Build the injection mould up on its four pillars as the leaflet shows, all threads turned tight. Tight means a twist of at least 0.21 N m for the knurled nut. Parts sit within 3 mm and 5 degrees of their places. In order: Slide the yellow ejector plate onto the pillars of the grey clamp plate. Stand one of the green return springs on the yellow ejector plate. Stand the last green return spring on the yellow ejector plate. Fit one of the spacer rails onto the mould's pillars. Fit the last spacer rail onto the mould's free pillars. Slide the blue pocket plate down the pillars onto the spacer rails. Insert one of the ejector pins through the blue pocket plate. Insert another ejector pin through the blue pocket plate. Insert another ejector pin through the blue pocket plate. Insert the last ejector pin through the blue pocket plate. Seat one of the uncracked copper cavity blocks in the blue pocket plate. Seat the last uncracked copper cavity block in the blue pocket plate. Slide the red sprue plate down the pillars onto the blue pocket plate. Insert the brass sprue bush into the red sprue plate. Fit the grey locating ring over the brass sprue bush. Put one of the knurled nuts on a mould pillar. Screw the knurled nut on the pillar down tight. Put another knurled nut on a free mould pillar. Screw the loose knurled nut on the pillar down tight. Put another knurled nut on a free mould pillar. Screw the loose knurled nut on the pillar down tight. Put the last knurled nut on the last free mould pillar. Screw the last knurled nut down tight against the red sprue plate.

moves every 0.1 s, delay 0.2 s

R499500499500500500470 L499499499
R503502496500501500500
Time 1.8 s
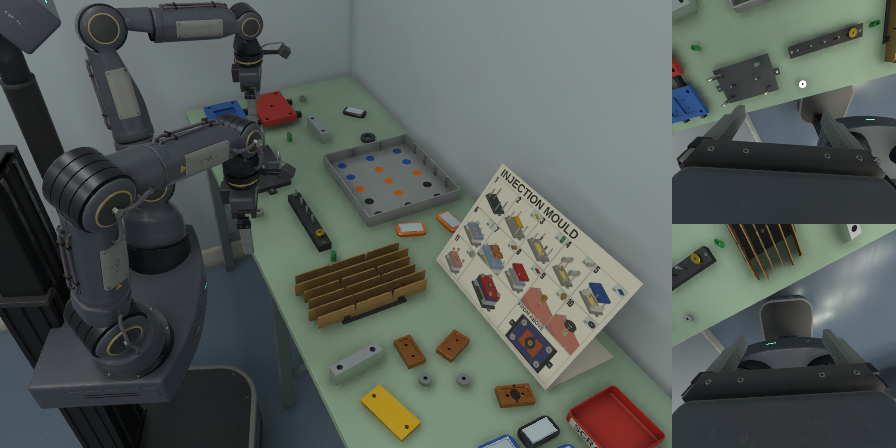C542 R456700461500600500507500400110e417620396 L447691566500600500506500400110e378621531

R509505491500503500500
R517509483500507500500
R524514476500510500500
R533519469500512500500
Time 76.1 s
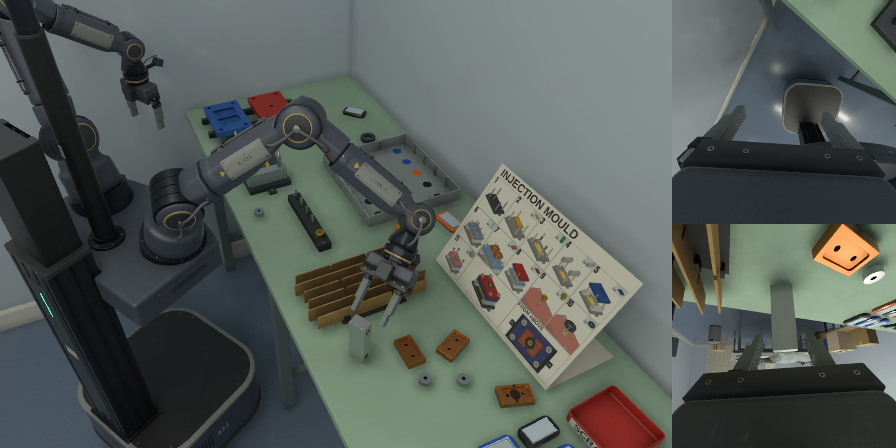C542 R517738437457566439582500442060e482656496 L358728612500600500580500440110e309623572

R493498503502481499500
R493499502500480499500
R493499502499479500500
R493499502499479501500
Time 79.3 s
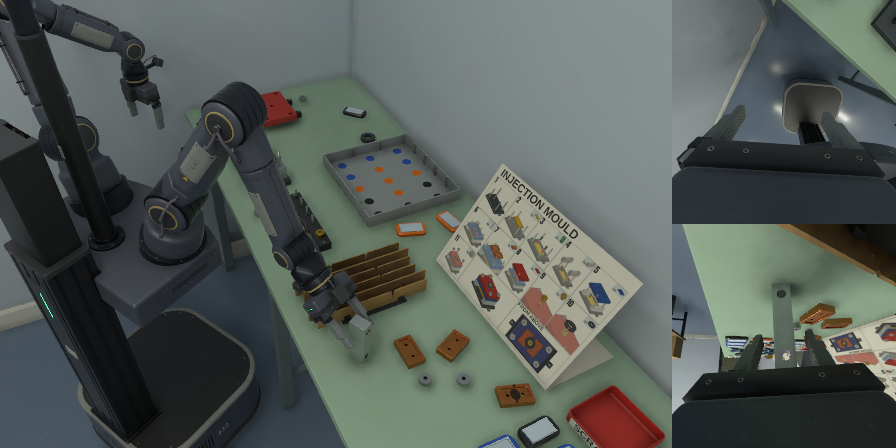C542 R513746429560566455559500580060e454633466 L358728612500600500580500440110e309623572

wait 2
R499499499500500500460
R499499499500500500460
R499499500500500500460
hold
R499499500500500500460
R500499499500500499460
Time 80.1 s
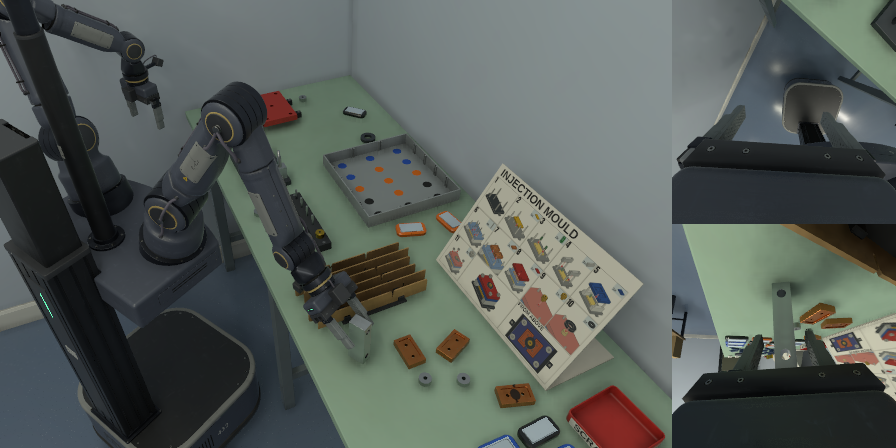C542 R513746430560566455559500581056e454633466 L358728612500600500580500440110e309623572

hold
hold
R499500500500500500500
hold
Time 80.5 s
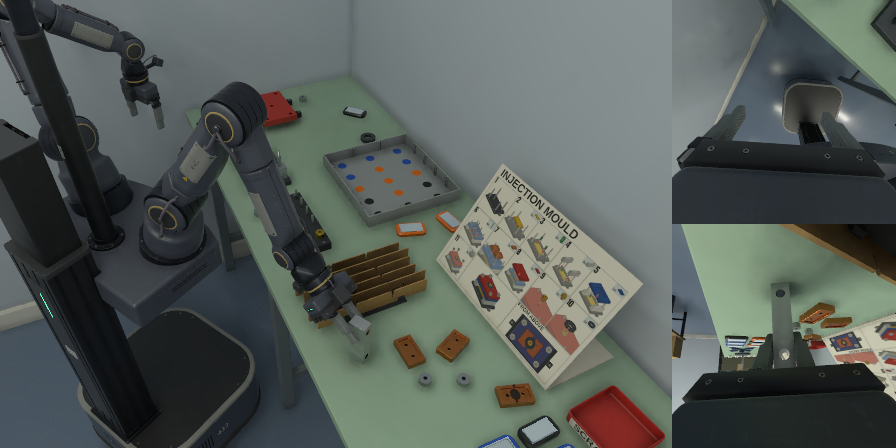C542 R513746430561566456559500581026e454633466 L358728612500600500580500440110e309623572

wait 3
R500492500
R500483500
R500470500
R499462500
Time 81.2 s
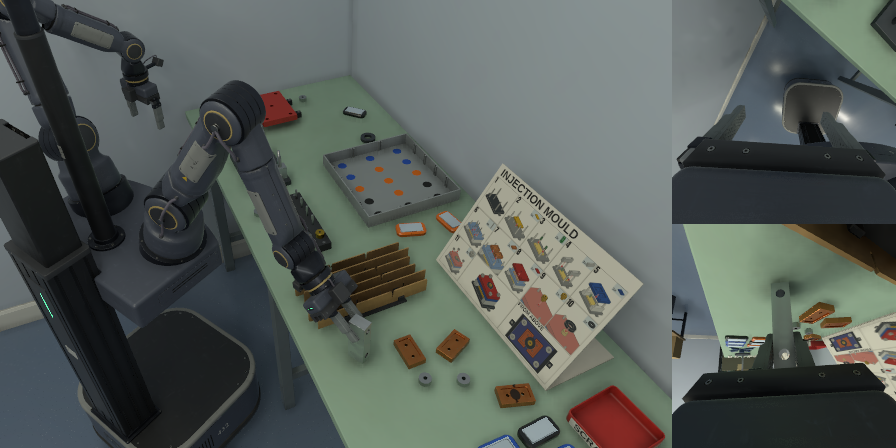C542 R514744430560566456559500581026e454632466 L358728612500600500580500440110e309623572

R499455500
R499452499
R499461499501501500500
R499477499503501500500
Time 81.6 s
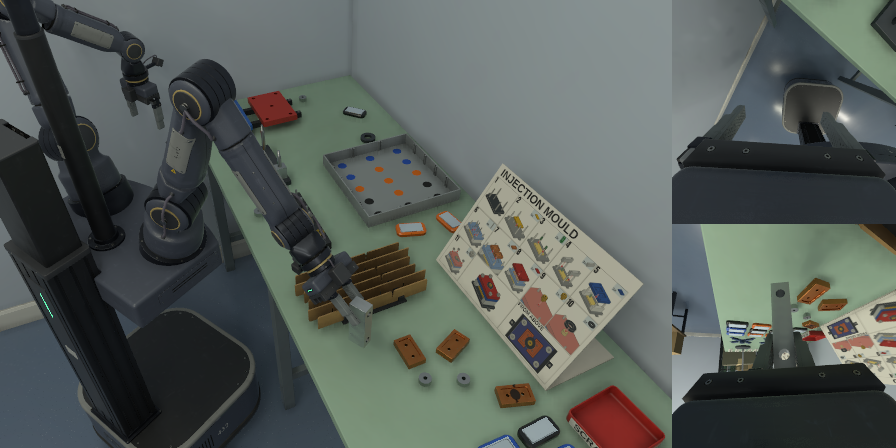C542 R513728430560566456559500580026e441625471 L358728612500600500580500440110e309623572

R500487499505502500500
R499487499505502500500
R499487500505502500500
R499487500505501499500
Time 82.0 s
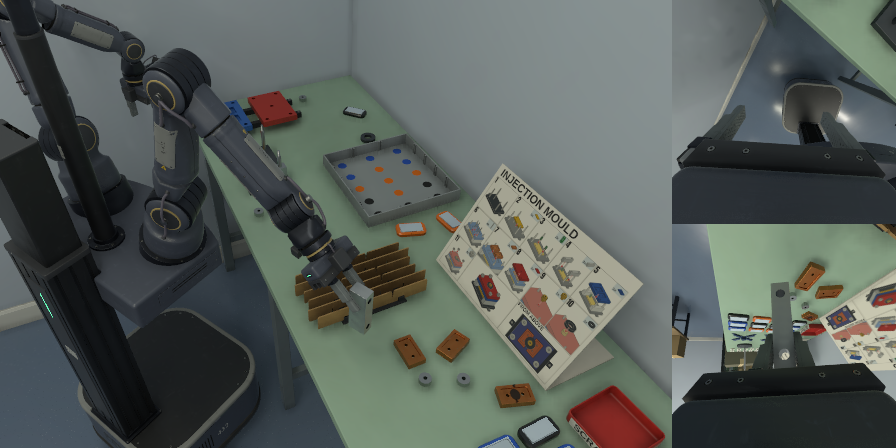C542 R513719429559569458561496579026e430621473 L358728612500600500580500440110e309623572

R499490500506501499500
R499493499506502500500
R500495499507503500500
R500497499508503500500
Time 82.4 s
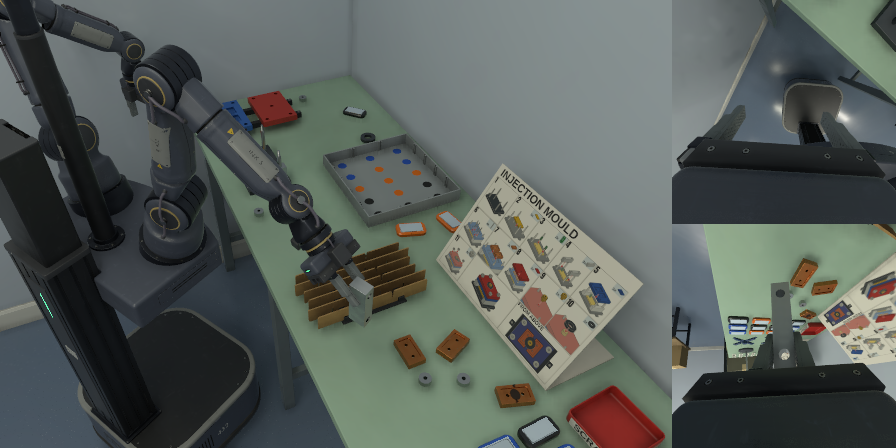C542 R513715429559571462563489577026e426620474 L358728612500600500580500440110e309623572

R499497499508503500500
R498497499508502500500
R498496499507502500500
R499498499511505501500
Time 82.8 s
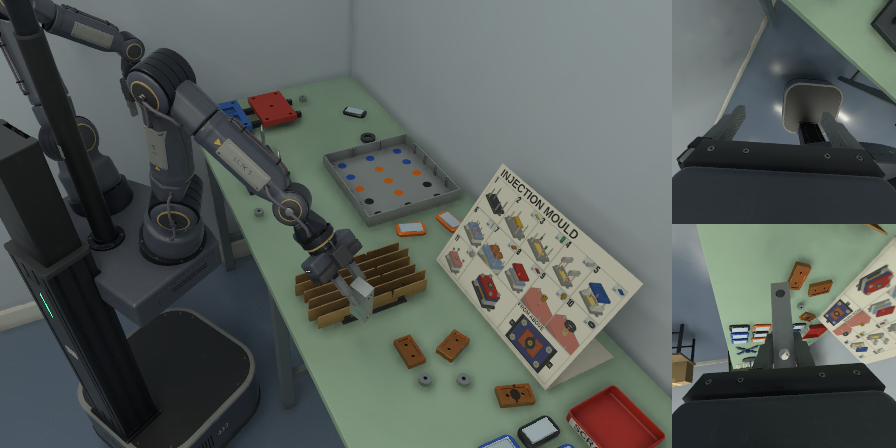C542 R513714429557576468566481573026e424620471 L358728612500600500580500440110e309623572

R498500498519508502500
R498501498524510503500
R498500498525511504500
R499500499523510504500
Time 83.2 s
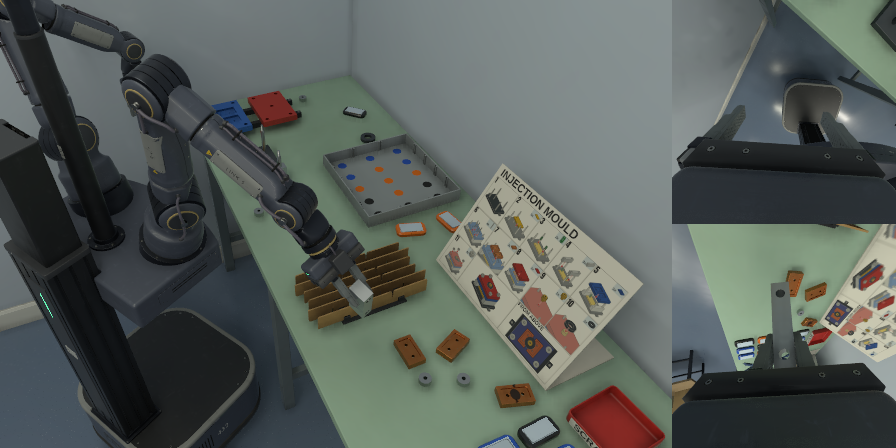C542 R513714429553582480572468561026e422621467 L358728612500600500580500440110e309623572

R500499499519509504500e518503502
R499498499516508504500e509505490
R498498499514507504500
R498499498516508505500
